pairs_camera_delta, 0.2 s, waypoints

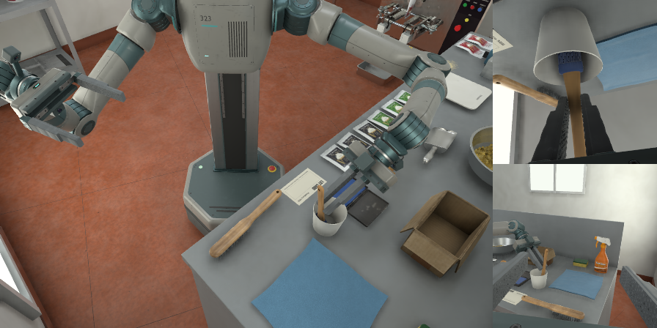R -308 -98 713, 91 35 -22, -42 74 -53, 128. L 194 103 842, -69 69 22, 49 66 -57, 17. Camera 815, 0 -66 -75

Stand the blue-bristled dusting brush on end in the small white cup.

R: position x=+0 y=+1 z=+0 | L: position x=+0 y=+3 z=+4 rotation rx=+0.5 ry=+0.4 rz=-0.1 grip=-17
